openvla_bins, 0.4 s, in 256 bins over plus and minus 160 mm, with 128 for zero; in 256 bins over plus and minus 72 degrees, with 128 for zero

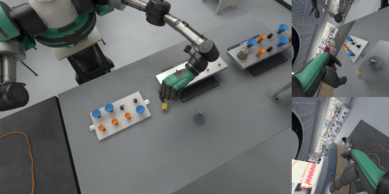R -640 12 240, 24 82 -53, -89 40 23, 96, tips 15 -12 123, 21 106 124, 4 106 125, -13 107 122, -28 104 102. L 93 7 615, -8 81 59, 95 -11 29, 23, tips 15 -20 125, 15 -73 125, 6 -44 74, -10 -40 66, -21 -39 60. Base. Camera 665, -8 -44 -90

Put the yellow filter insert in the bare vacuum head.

128 128 128 128 128 128 255 128 128 128 128 128 128 128 128 128 128 128 128 128 128 128 128 139 136 125 152 140 63 128 128 128 128 128 128 128 128 128 128 128 128 128 128 128 128 128 128
